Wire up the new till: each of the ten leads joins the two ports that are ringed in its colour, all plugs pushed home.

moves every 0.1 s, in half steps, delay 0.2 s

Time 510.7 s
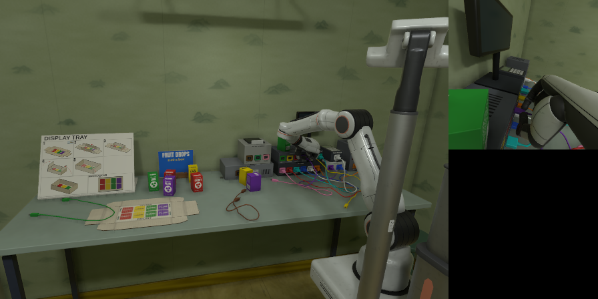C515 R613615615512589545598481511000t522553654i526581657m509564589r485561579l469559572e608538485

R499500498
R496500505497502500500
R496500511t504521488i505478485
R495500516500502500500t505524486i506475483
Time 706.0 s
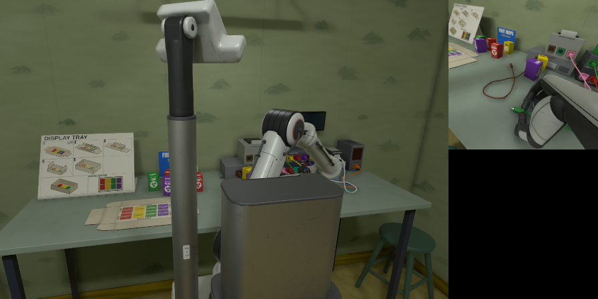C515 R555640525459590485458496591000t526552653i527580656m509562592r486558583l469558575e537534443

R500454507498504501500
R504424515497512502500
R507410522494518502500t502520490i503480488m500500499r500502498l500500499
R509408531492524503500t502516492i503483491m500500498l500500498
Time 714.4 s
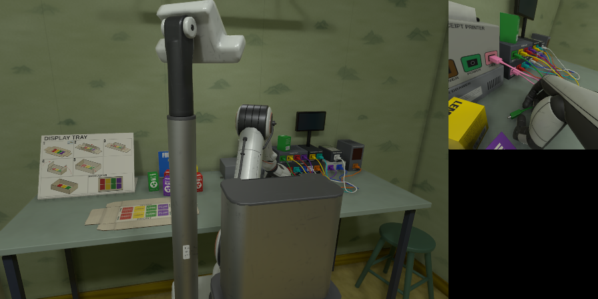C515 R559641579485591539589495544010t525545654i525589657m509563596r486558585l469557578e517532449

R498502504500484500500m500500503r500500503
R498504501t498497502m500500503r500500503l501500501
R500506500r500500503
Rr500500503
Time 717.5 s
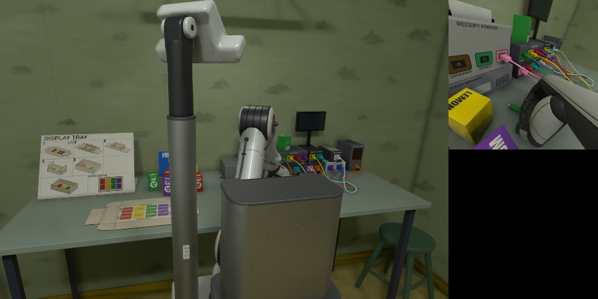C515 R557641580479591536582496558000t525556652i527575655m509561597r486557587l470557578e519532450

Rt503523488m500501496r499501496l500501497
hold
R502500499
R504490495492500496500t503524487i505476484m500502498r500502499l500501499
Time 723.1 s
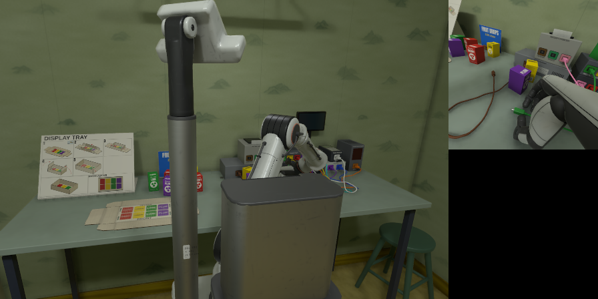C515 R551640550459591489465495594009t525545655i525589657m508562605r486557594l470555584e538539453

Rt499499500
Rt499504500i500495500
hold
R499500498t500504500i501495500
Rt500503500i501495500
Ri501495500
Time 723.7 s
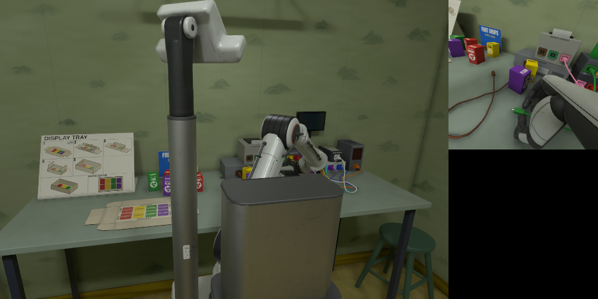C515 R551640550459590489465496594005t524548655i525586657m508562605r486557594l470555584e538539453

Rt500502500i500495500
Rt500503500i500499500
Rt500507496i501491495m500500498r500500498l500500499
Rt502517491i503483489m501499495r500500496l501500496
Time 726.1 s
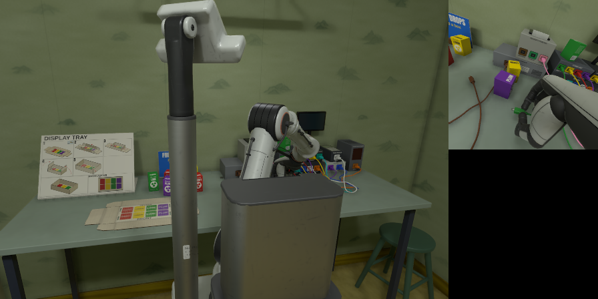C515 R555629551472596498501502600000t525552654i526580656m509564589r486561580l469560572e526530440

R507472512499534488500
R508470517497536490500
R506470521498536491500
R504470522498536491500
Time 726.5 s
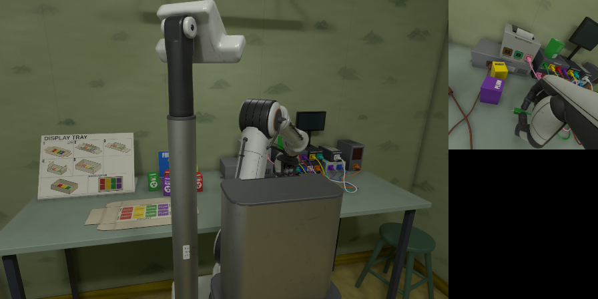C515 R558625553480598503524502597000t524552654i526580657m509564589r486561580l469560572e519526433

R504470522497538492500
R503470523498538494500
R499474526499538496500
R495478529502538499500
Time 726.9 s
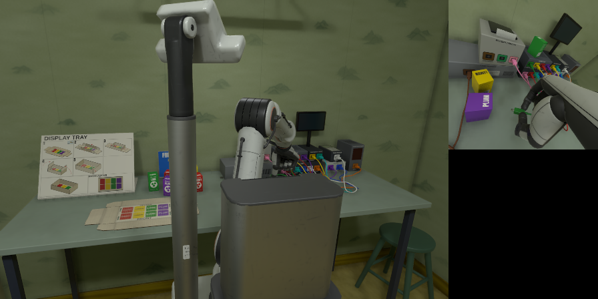C515 R560618558487599506553502585000t524552654i526580657m509564589r486561580l469560572e515525432

R491482532503538500500
R490484533503538500500
R488486534504536502500
R485486534505536504500
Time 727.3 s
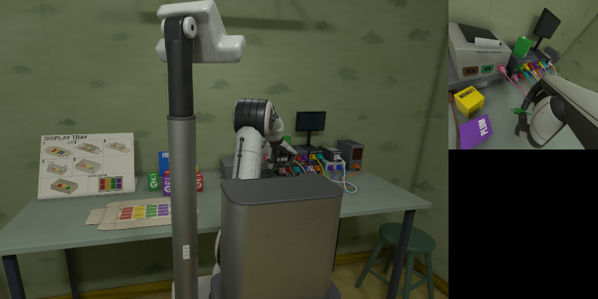C515 R559613564489599510573501569000t524552654i526580657m509564589r486561580l469560572e514526435

R479490536509534506500
R473492543515534506500
R470496546519532505500
R468496544522530506500
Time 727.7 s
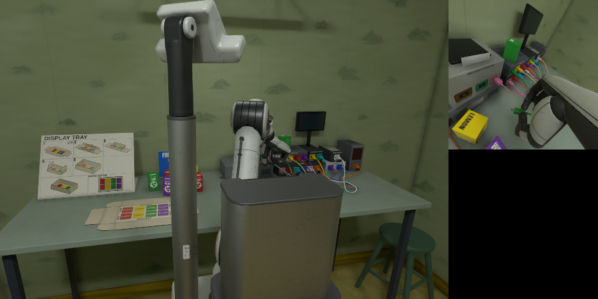C515 R555611574490598520590500544000t524552654i526580657m509564589r486561580l469560572e513528442

R472500539522526499500
R478504534521520484500
R481508527518514474500
R484508522515510473500
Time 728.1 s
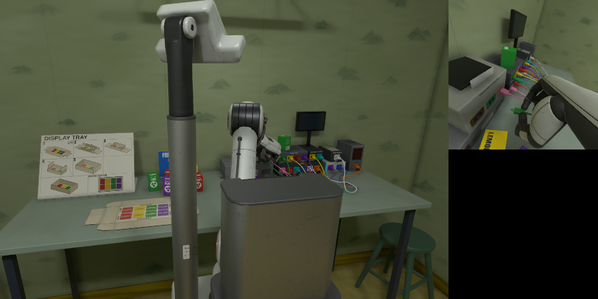C515 R549610585496593536597495523000t524552654i526580657m509564589r486561580l469560572e511530448

R488506517513508480500
R492504513511506484500t504523488i504478486m500501499
R494502509507504490500t503520489i503480488r500500499
R498500507t504521489
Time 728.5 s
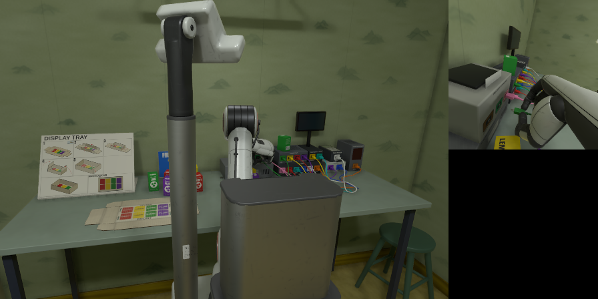C515 R547612590514588545596477515000t524552654i526580657m509564589r486561580l469560572e507532452

R500498503t502517491i502483490m500500499l500500499
R500500503t502513494i500487493m500500498r499501498l500501499
Rt502510495i500489494m500500499
Rr500501500l501500500
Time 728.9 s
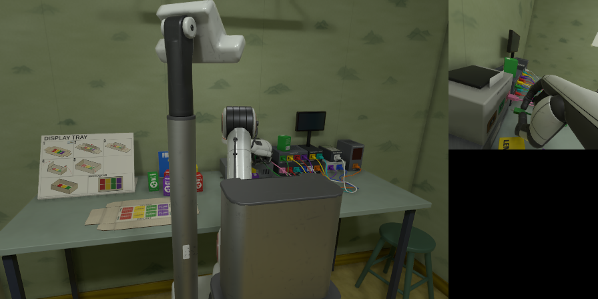C515 R547612592518587547596473513000t524552654i526580657m509564588r486561579l468560571e506534454

Rt502511495m500500501l501499501
hold
hold
R500496510499502508500
R500496520498502514500
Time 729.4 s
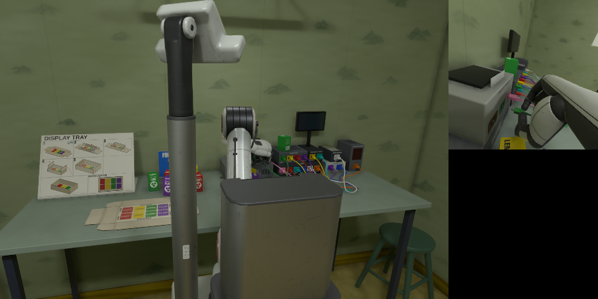C515 R547612592518587547596474513000t525551654i526580657m509565588r486562579l469560572e506534455

R500498520498502511500t502513494i502488493m500500501r499499500
R498498517t502515493i503486492
R497496512
R497496510t502511495i502489494
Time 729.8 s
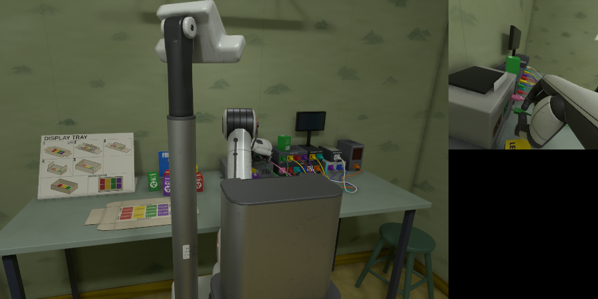C515 R546612595513588546597480512000t525551654i526580657m509565588r486562579l469559572e507535458

R497498510
R497498510
R499498506
Rt502513494i502488493
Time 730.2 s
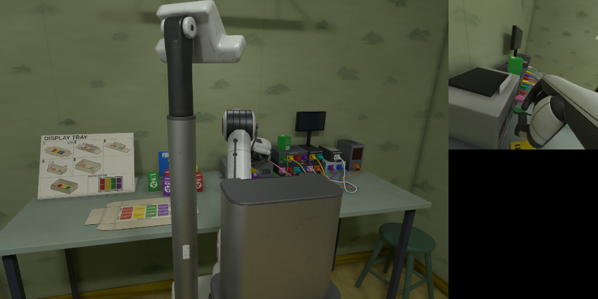C515 R546612598512588546597481512000t525551654i526580657m509565589r485561579l468559572e506537460

R498498501t503515493i503486492
Rt503518491i503483490
R498498501t503520489i504481488
R500498503t504522488i505479487
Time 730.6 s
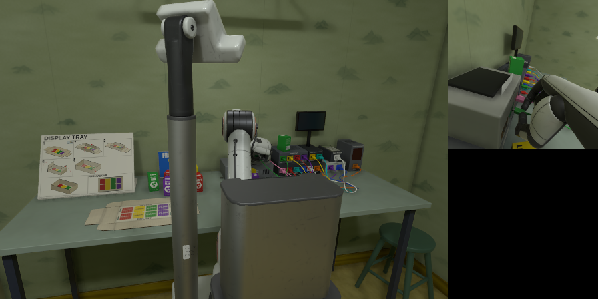C515 R546612599512588546597481512000t524552654i526580657m509565589r485561579l468559572e506538461

Rt504525486i505477485
hold
hold
hold
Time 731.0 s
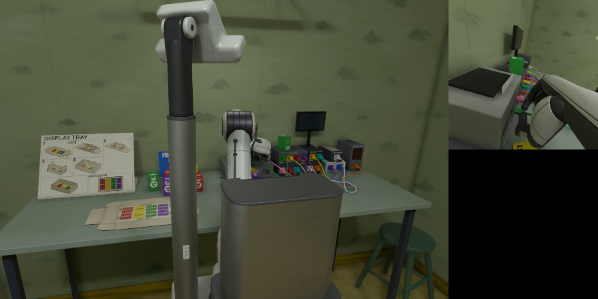C515 R546612599512588546597481512000t524552654i526580657m509565589r485561579l468559572e506538461

hold
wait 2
R497498502500502500500
R494498505500504500500
R493498508500504500500
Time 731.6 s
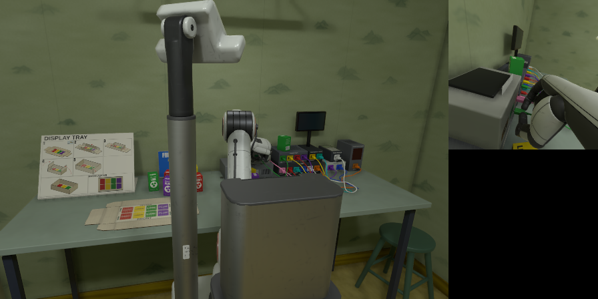C515 R546612600512588546597481512000t524552654i526580657m509565589r485561579l468559572e506538461

R493500508
R496498508
R496498508500500500500
R494500509
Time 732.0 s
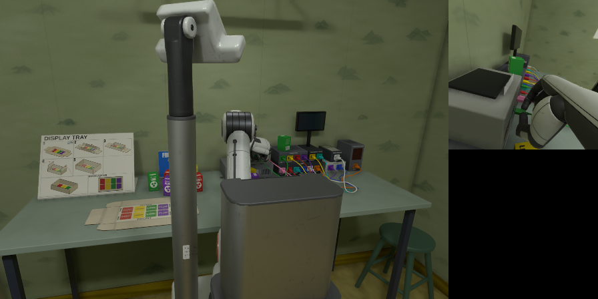C515 R545612600513588545598481509000t522552654i526580657m509565589r485561579l468559572e506539463

R494500509t508524487i505476484
R496500508
hold
hold
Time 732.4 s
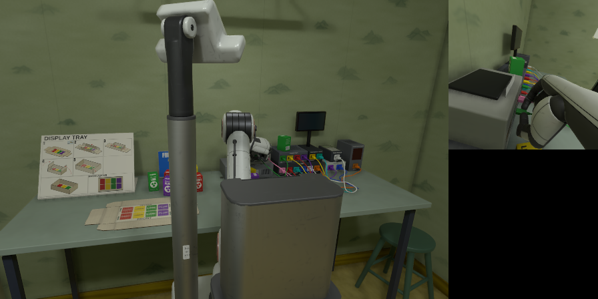C515 R545612601513588545598481509000t522553653i526580657m509565589r485561579l468559572e506540464

hold
hold
hold
hold
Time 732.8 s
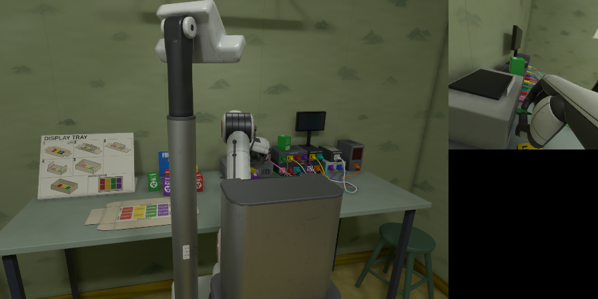C515 R545612602513588546598481509000t523552654i526580657m509565589r485561579l468559572e506540464

hold
R498500504500506503500
R496500505499510506500
R495500504499506498500
R495500504500498490500
R496504505500494490500
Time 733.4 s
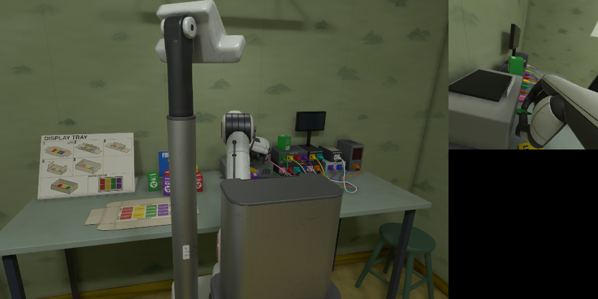C515 R545612602513588545598483505000t523552654i526580657m509565589r485561579l468559572e506541465

R496504505500496497500
R496504505499502506500
R496504505497508510500
R496502505498504504500
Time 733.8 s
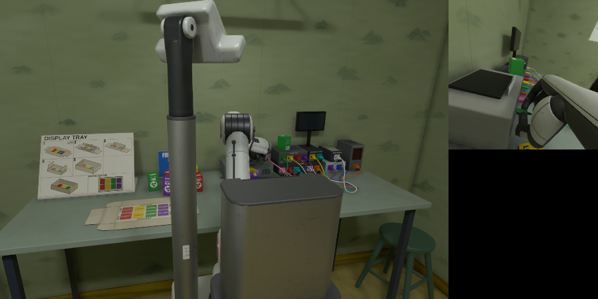C515 R545612602516588546598479506000t523552654i526580657m509565589r485561579l468559572e505541465

R496502505499496498500
R496502505499494496500
R496502505
hold
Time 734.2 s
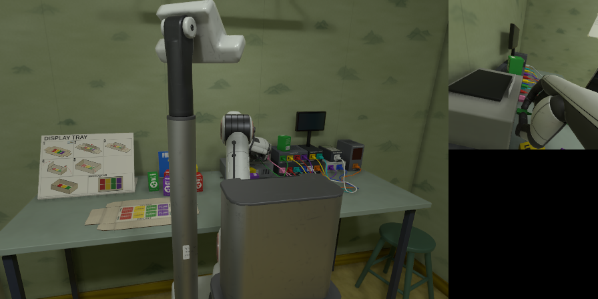C515 R544612602514588545598482504000t523552654i526580657m509565589r485561579l468559572e505541466

hold
R496500505498504504500
R498498507499508506500
R498498507500502497500
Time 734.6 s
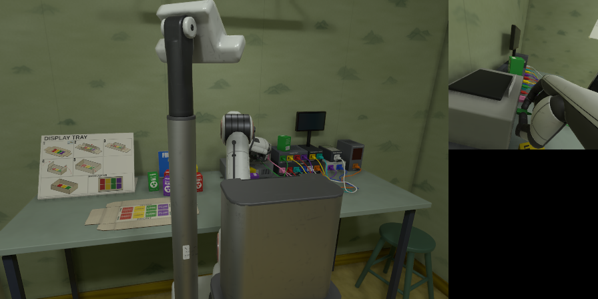C515 R544612602515588545598481505000t523552654i526580657m509565589r485561579l468559572e505541466

R495498506500494490500
R495500506500492490500
R495502506500496497500
R495502506499502506500
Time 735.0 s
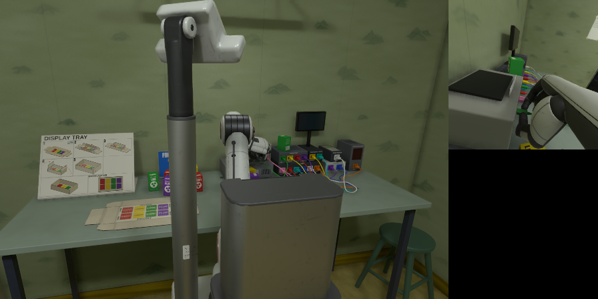C515 R544612602516588545598480504000t523552654i526580657m509565589r485561579l468559572e505542467

R496502508498508511500
R496500508498504504500
R496498508499496496500
R495498506499494496500t508524488
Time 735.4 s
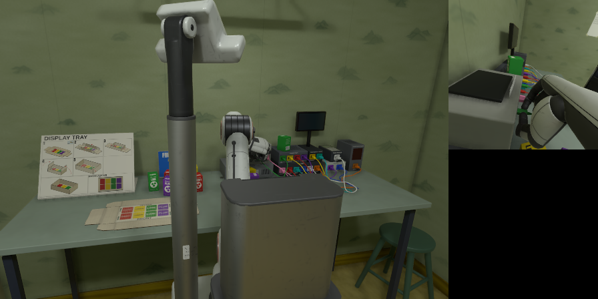C515 R544612603514588545599483502000t523552654i526580657m509565589r485561579l468559572e505542467

hold
hold
R497498502
R498498497
R498498494
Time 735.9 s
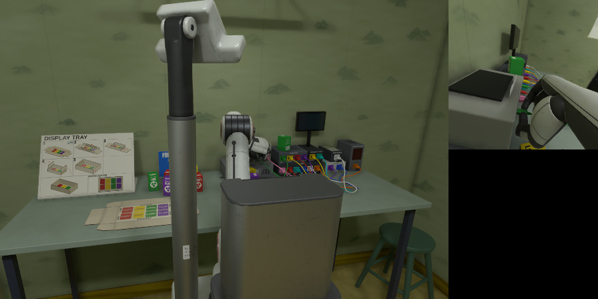C515 R544612603515588545598481504000t523552654i526580657m509565589r485561579l468559572e505542467

hold
R497498500
R496498505
R494498512
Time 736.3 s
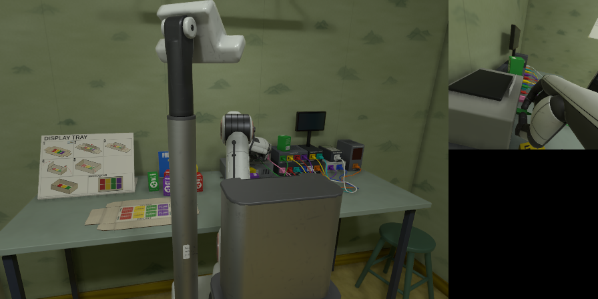C515 R544612602515588545598481505000t524552654i526580657m509565589r485561579l468559572e505541466

R493498518
Rt504524487
hold
hold
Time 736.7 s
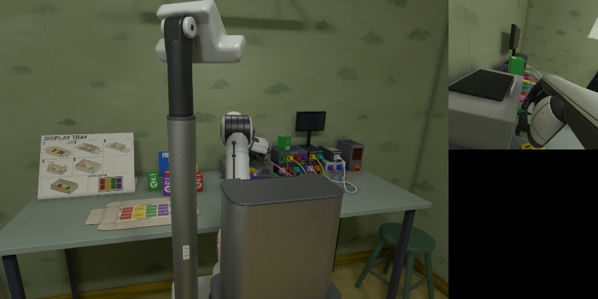C515 R544612603515588544598481504000t523552654i526580657m509565589r485561579l468559572e505542467

R494496509
Rt503512494i503487493
R492496509499496498500t501500500i500499500
R490496507t501499500i500501500
Rt501497501i499501500
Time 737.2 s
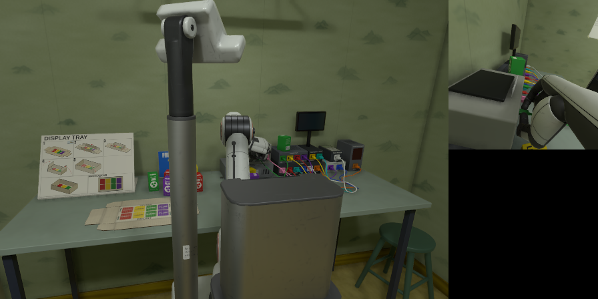C515 R544612604515588545598481504000t521553654i526580657m509565589r485561579l468559572e505543468

R494498502t501497500i500501499
R494494499t500496500i500501499
R496486498
R499474496t501496501i500499499
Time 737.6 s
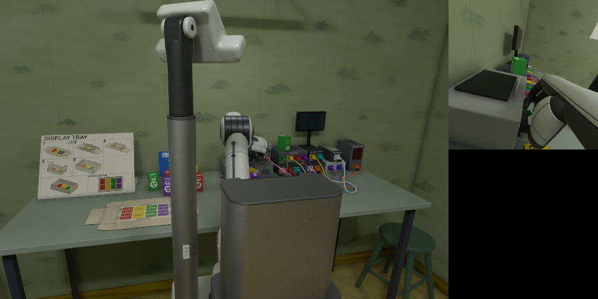C515 R543612605515588544598481505002t522551653i525585658m509565589r485561579l468559572e505543468

R502466486500496503500i500499499
R508460471498492511500
R511462459495490519500t501501500i500501500m500499504r501499502l500499502
R512472453494488522500t501502500i500501500m500499508r501495505l501496504
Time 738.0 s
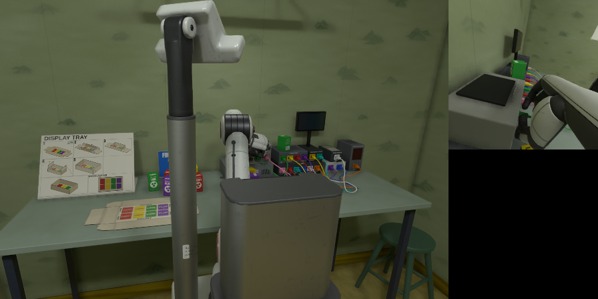C515 R543607603512589544598483508006t522547654i525584657m509565589r485561579l468559572e505541466

R511482462496490521500m500499508r501499507l500499506
R508490474498492514500m500500509r500499505l501497506
R502494486498496507500t501500501m499501505r499502507l501499508
Rm499500503
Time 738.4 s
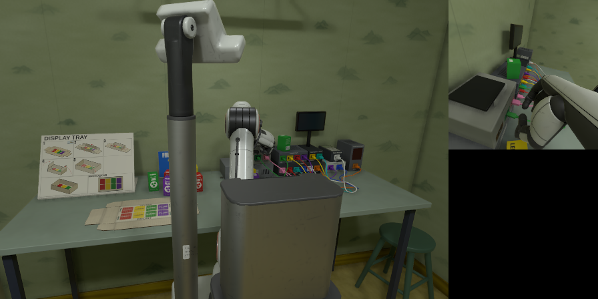C515 R544602595497591542599496515005t523548654i525585657m509563596r486558584l469556576e509534456

Rt501500500m500500503l501501504
Rr500499502l501500502
hold
Rm500499502r500499501
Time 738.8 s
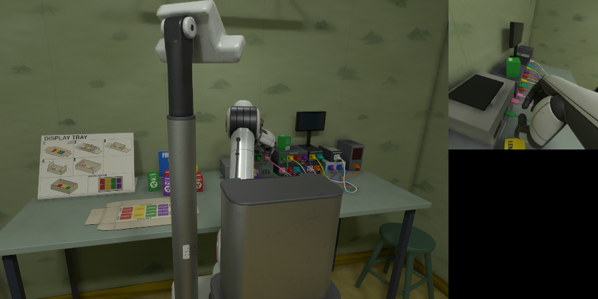C515 R545601594494591541599499516004t524549655i525586657m509563602r485559591l469556584e509533454

Rr500499501 B500499500
R498498497m500499502r500499501 B500498500
R495500496r500499502 B500497500
R493498498 B500497500
R493498498 B500496500
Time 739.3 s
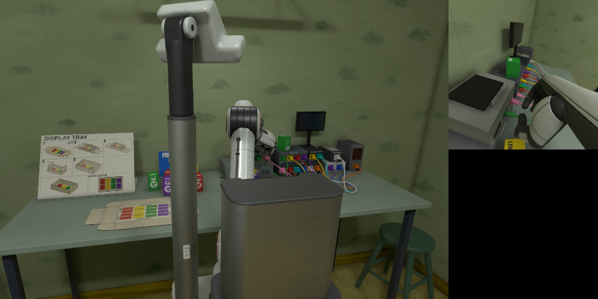C515 R545601594494591541599499516004t524549654i525586657m509562604r486558593l470555585e510533454

R492498496 B500495500
R491500494 B500495500
R488498494 B500494500
R485498494 B500493500
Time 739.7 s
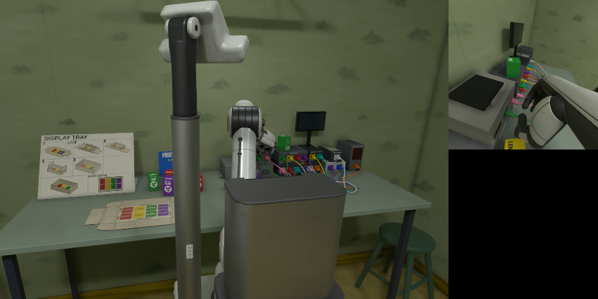C515 R545601594494591541599499516004t524549654i525586657m509562605r486557594l470555585e511533454

R484498495 B500492500
R484498495 B500492500
R482496496 B500491500
R481498495 B500490500
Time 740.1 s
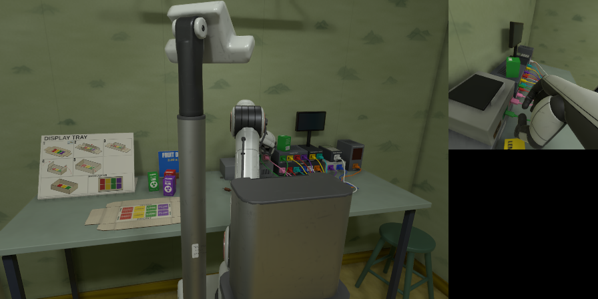C515 R545602594494591541599499516004t524549654i525586657m509562605r486557594l470555585e513533454

R481498495 B500489500
R480498493 B500489500
R477498493 B500489500
R475500494 B500488500
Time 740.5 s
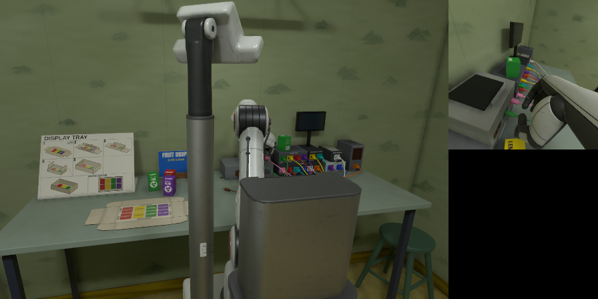C515 R545601594494591541599499516004t524549654i525586657m509562605r486557594l470555585e516532454

R475500494 B500487500
R474498492 B500487500
R473496491 B500486500
R474498492 B500486500
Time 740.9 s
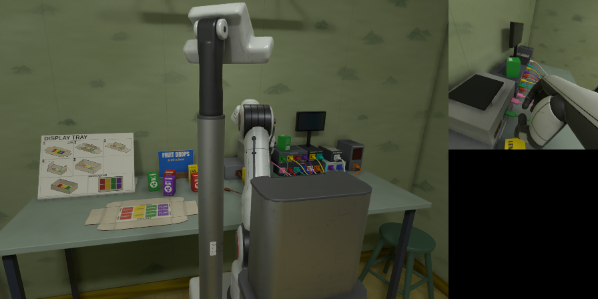C515 R544601594494591541599499516004t524549654i525586657m509562605r486557594l470555585e519532454

R472500493 B500485500
R470500493 B500485500
R470498490 B500484500
R468498491 B500484500
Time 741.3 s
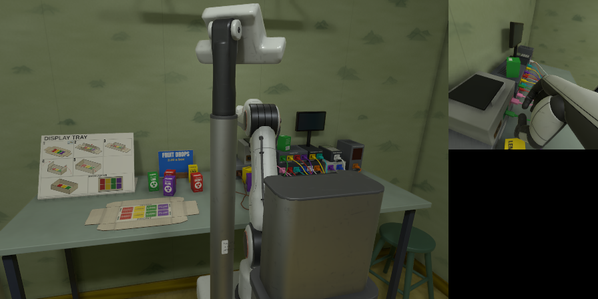C515 R544602594494591541599499516004t524549654i525586657m509562605r486557594l470555585e524531455

R468498491 B500484500
R467498493 B500483500
R468498491 B500483500
R470498490 B500483501
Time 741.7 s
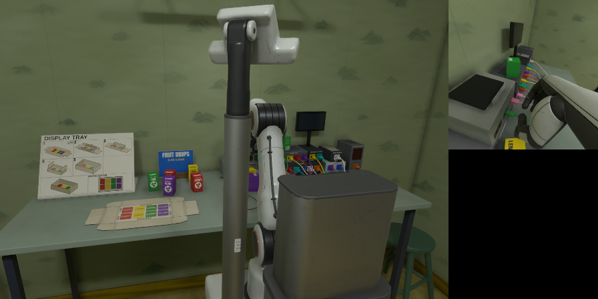C515 R544601594494591541599499516004t524549654i525586657m509562605r486557594l470555585e529531455

R466498491 B500483500
R466498491 B500483500
R468500491 B500483500
R466498491 B500482500
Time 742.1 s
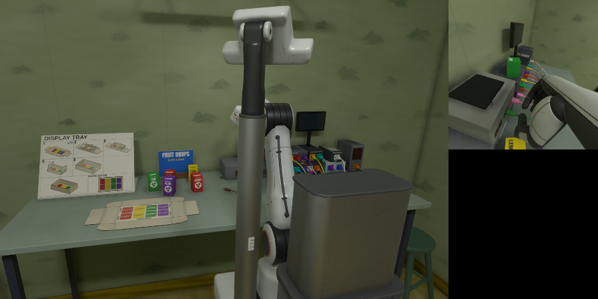C515 R544601594494591541599499516004t524549654i525586657m509562605r486557594l470555585e534531456

R467498490 B500482500
R466498491 B500482500
R467498493 B500482500
R467500493 B500483500
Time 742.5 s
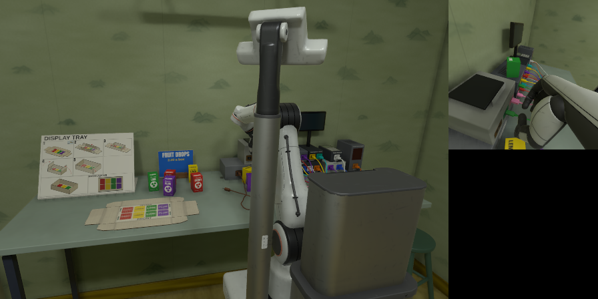C515 R544601594494591541599499516004t524549654i525586657m509562605r486557594l470555585e539531457

R468500491 B500483500
R466498491500498503500 B500483500
R467498490 B500483500
R470498490 B500483500
